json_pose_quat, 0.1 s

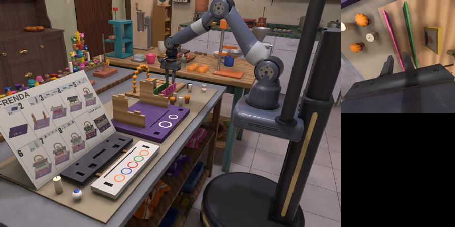R 599 -58 107, 1 0 -100, 100 2 1, 29. Base. Camera -22 1249 595, 38 -82 -44, -90 -44 4
{"arm": {"position": [0.599, -0.058, 0.107], "rotation": [0.003, 0.699, 0.715, 0.005], "gripper": 0.029}, "base": [0.000, 0.000, 0.000]}

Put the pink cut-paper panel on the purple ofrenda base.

{"arm": {"position": [0.599, -0.058, 0.103], "rotation": [0.004, 0.699, 0.715, 0.005]}}
